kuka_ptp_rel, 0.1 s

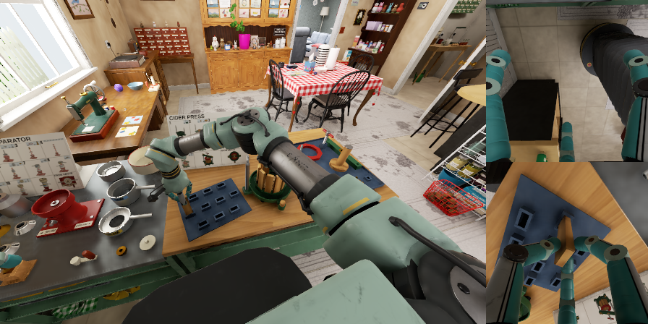R joints 92 -1 -112 70 -105 83 -142, 530 56 124, 0 0 -100, 99 13 0, 21, tips 0 -18 147, 16 10 148, -16 10 148. L joints 102 80 -69 131 -126 148 -73, 293 380 363, 0 0 -100, 36 -93 0, 142, tips 0 82 147, 71 -41 147, -71 -41 147. Torso joints 429. Base. Head -22 43. Camera 103 -27 669, 68 -27 -69, -37 -93 0

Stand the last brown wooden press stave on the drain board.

R: GRIP(11.9)
R: SET_index({index_x -1.4, index_y -0.7, index_z -0.6})
R: SET_middle({middle_x 1.3, middle_y -1.6, middle_z -0.5})
